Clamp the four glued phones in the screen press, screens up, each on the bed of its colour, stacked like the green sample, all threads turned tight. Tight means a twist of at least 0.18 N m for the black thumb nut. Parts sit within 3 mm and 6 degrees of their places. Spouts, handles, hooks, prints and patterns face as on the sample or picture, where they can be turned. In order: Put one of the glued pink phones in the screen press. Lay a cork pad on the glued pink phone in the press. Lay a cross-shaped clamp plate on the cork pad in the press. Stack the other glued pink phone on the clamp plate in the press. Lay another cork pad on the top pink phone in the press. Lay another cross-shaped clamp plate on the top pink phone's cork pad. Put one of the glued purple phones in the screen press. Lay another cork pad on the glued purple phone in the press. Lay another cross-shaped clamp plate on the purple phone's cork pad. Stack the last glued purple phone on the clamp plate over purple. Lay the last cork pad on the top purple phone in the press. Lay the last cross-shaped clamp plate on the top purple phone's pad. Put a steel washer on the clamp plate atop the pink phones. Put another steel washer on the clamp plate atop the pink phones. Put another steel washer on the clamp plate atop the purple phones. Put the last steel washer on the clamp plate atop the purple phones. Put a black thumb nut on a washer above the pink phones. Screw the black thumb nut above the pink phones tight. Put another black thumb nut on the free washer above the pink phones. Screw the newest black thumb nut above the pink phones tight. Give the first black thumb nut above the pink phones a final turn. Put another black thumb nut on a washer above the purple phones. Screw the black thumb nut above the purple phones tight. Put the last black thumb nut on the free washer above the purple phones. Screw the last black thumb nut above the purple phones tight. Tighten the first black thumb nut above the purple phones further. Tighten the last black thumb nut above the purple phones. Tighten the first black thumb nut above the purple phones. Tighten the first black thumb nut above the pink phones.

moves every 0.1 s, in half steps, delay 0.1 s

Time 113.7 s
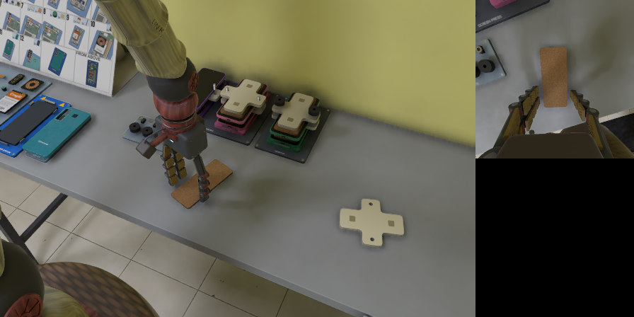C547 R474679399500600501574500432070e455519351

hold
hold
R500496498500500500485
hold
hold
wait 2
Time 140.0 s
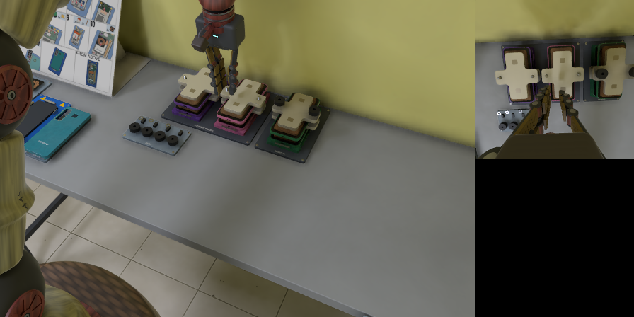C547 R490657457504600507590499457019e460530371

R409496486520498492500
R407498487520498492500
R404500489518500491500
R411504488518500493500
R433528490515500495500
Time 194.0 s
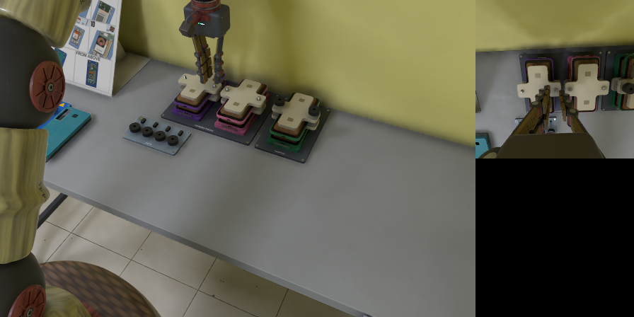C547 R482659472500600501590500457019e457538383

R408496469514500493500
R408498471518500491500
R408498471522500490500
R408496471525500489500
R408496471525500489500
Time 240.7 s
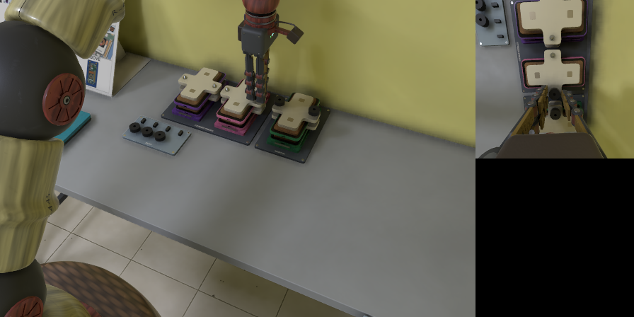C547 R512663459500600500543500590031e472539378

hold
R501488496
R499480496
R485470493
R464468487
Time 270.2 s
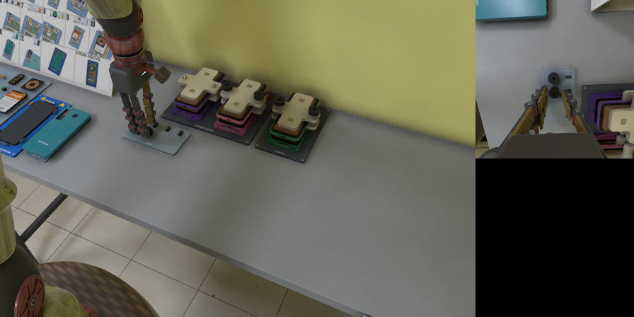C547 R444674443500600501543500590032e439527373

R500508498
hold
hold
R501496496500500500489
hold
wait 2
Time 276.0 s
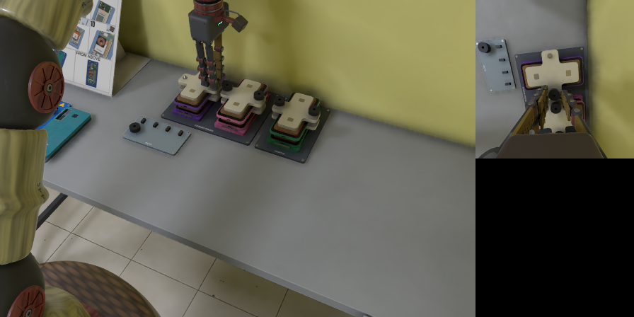C547 R485662472500600501549499587031e459541384

hold
R486496499
R478494498
R498494487
R531494476
R538494483
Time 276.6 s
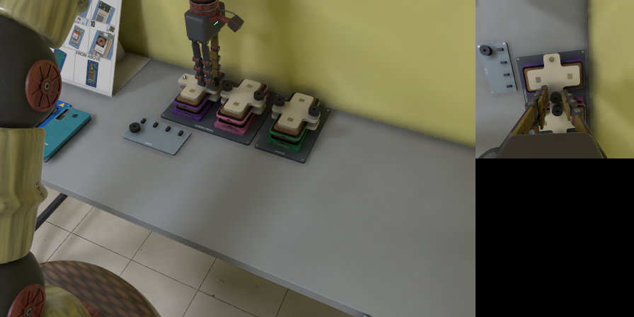C547 R483662472500600501549499587031e458540384

R520494504
R489496522
R469500524
R467498514
R478498496
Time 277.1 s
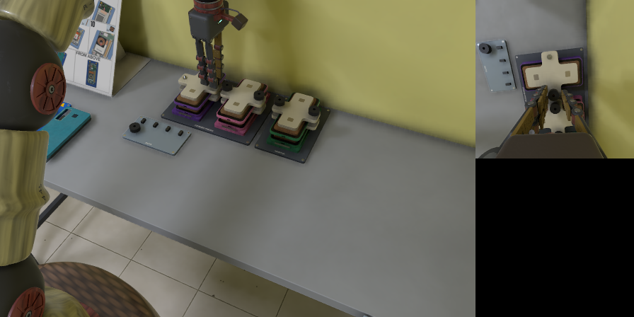C547 R483662473500600500549500587031e459542385

R511498478
R537496467
R538494483
R518496504
R487496524
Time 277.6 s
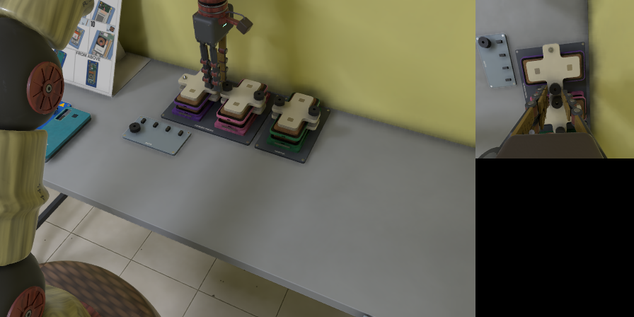C547 R487662470500600501549499587031e460539383

R467498524
R464498515
R478498496
R511498476
R537494467
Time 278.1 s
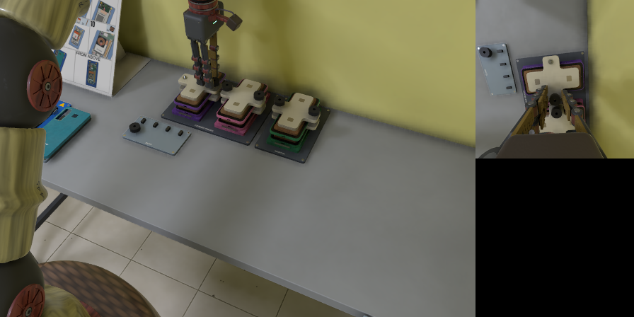C547 R482663473500600500549500587031e457541385

R538492483
R517494506
R487496524
R467500524
R466500516
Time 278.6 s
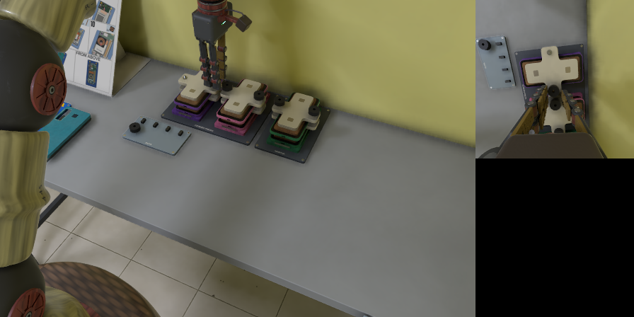C547 R485662473500600500549500587031e460541384

R479500494
R511498478
R537494469
R538492483
R517494506
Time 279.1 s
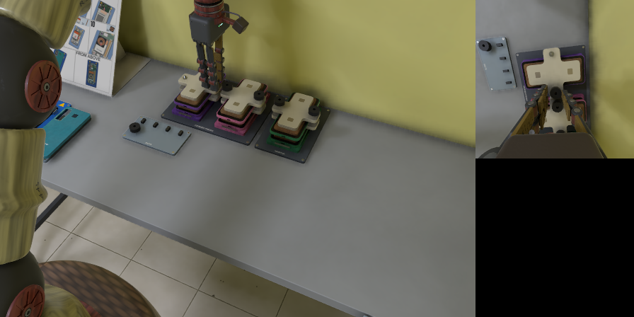C547 R485663471500600501549499587031e459540383

R487498524
R467500524
R464498515
R478498496
R511498476
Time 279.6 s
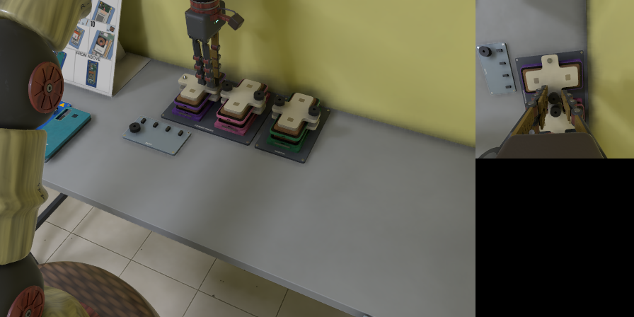C547 R482662474500600500549500587031e458542385

R537494467
R538494483
R518496504
R487496524
R467498524
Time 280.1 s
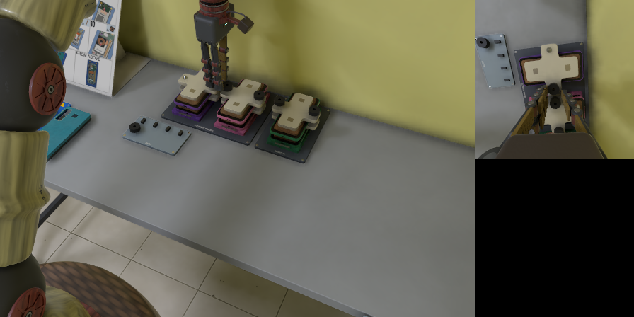C547 R487662471500600501549499587031e460540383

R464498515
R478498496
R509496475
R537492467
R538494483
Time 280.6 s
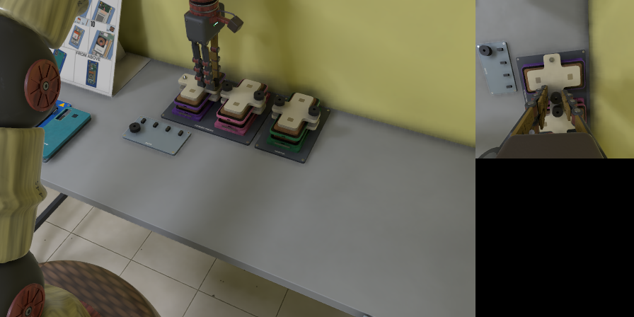C547 R483663472500600501549499587031e458540384

R519496506
R487498524
R467498524
R467498514
R479498494
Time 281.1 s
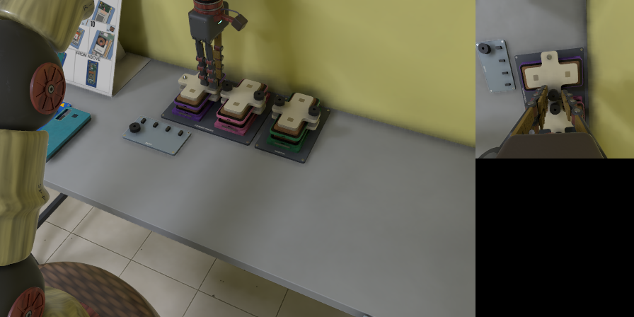C547 R483662474500600500549500587031e459542385

R511498478
R537494469
R538494483
R517494506
R487496522
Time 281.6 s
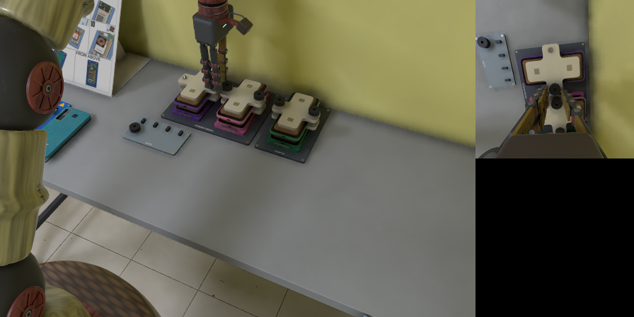C547 R487663471500600501549499587031e460540383

R471498523
R479498512
R499498494
R511498488
hold
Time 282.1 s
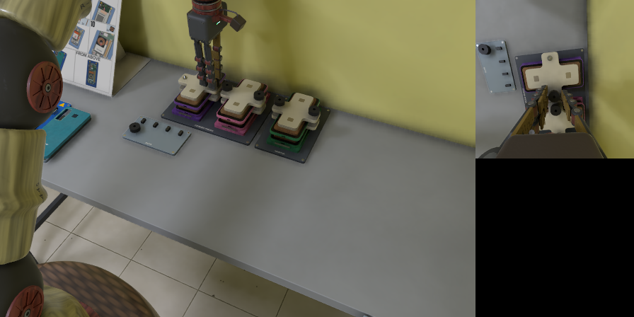C547 R484663473500600500549500587031e458542385

hold
hold
hold
hold
R486496499
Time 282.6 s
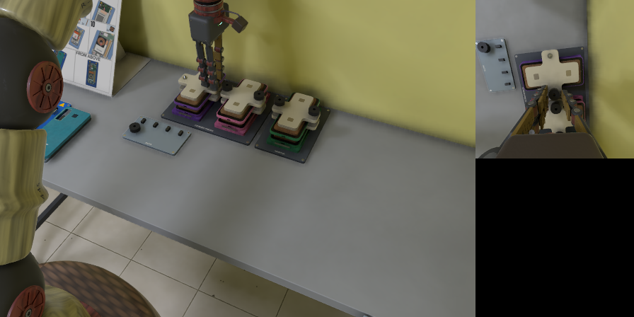C547 R485663472500600501549499587031e459541384

R478496500
R498496487
R529496477
R526496483
R504496503
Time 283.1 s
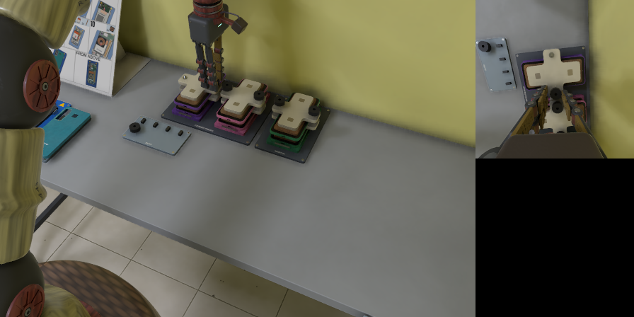C547 R486663471500600501549499587031e459540383

R489496512
hold
hold
hold
hold
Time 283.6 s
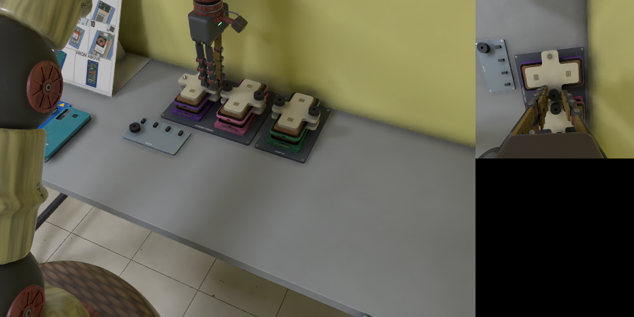C547 R484663473500600501549499587031e459541384

hold
R486496499
R478496500
R498496487
R529496475
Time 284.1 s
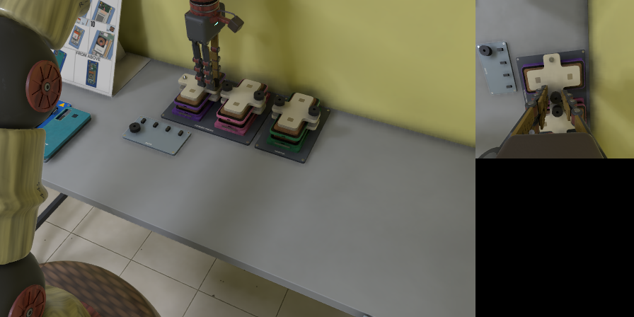C547 R482663473500600501549499587031e458541384

R527496485
R504496503
R489496512
R493496507
hold
